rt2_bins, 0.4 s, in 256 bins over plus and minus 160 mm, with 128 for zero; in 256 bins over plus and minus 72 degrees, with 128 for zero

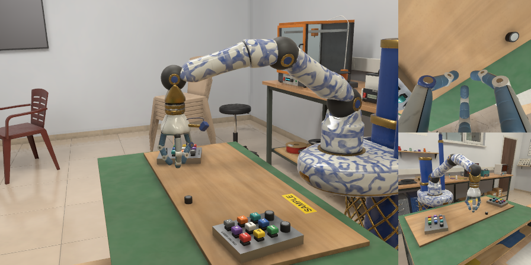R 660 25 89, 1 -1 -100, 91 40 1, 27, tips 0 -22 147, 18 11 146, -19 11 147. Base. Camera 892 1092 462, -27 -93 -25, -96 28 -4

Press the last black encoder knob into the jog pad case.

0 130 204 117 128 128 130 205 128 128 128 128 128 128 128 128 128 128 128 128
